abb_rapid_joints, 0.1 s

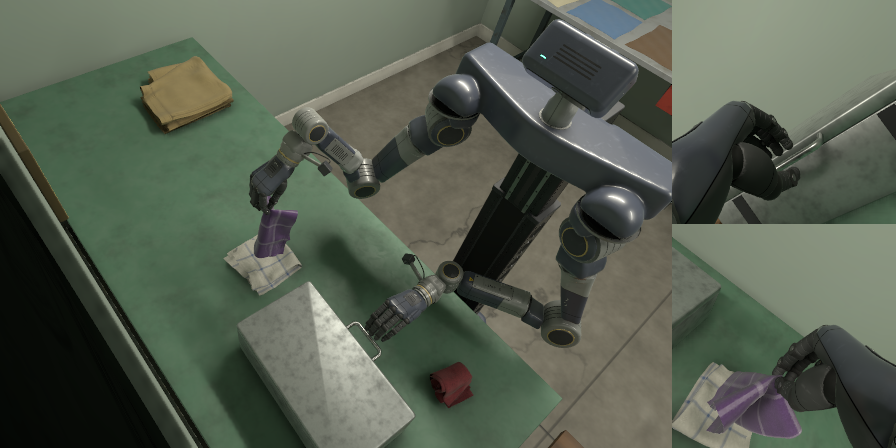R joints 40 40 -14 103 26 -101 -12, 509 -367 1062, 7 0 -100, 100 -1 7, 0, tips 14 47 122, 22 57 126, 4 56 124, -13 52 122, -27 54 110. L joints 77 14 -137 99 -78 -58 90, 463 8 934, 77 -3 -64, -64 3 -77, 22, tips 15 -28 124, 21 -65 125, 4 -65 125, -13 -66 122, -27 -68 109. Torso joints 636. Base. Camera 935 265 2041, -44 -40 -80, -77 63 10
T_ROB_R: MoveAbsJ [40.1,40.3,-13.6,102.8,25.9,-101.4,-11.6], vmax, fine, tool0;
T_ROB_R: g_MoveTo 0.0;
T_ROB_R: Set_thumb [14.4,46.8,121.7];
T_ROB_R: Set_index [21.8,57.4,125.5];
T_ROB_R: Set_middle [3.9,55.7,124.4];
T_ROB_R: Set_ring [-12.7,51.8,122.0];
T_ROB_R: Set_little [-27.2,54.0,109.6];
T_ROB_L: MoveAbsJ [76.6,14.0,-136.8,98.9,-77.9,-58.4,90.0], vmax, fine, tool0;
T_ROB_L: g_MoveTo 21.6;
T_ROB_L: Set_thumb [14.8,-28.3,124.2];
T_ROB_L: Set_index [20.7,-64.8,124.9];
T_ROB_L: Set_middle [3.8,-65.1,125.4];
T_ROB_L: Set_ring [-12.6,-65.5,121.9];
T_ROB_L: Set_little [-27.4,-68.4,109.4];
Set_torso [636.0];
Set_base [0.0,0.0,0.0];

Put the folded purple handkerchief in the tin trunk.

T_ROB_R: MoveAbsJ [40.2,40.2,-13.6,102.8,25.9,-101.4,-11.6], vmax, fine, tool0;
T_ROB_R: Set_thumb [18.3,67.9,110.8];
T_ROB_R: Set_index [20.4,41.6,119.3];
T_ROB_R: Set_middle [4.4,50.1,122.0];
T_ROB_R: Set_ring [-12.7,51.7,122.1];
T_ROB_R: Set_little [-27.0,54.0,109.6];
T_ROB_L: MoveAbsJ [74.8,13.6,-134.7,97.6,-78.3,-57.9,90.8], vmax, fine, tool0;
T_ROB_L: g_MoveTo 22.1;
T_ROB_L: Set_thumb [15.4,-28.7,124.3];
T_ROB_L: Set_index [20.7,-65.0,125.0];
T_ROB_L: Set_middle [3.8,-64.6,125.2];
T_ROB_L: Set_ring [-12.6,-65.4,122.0];
T_ROB_L: Set_little [-27.4,-68.2,109.4];
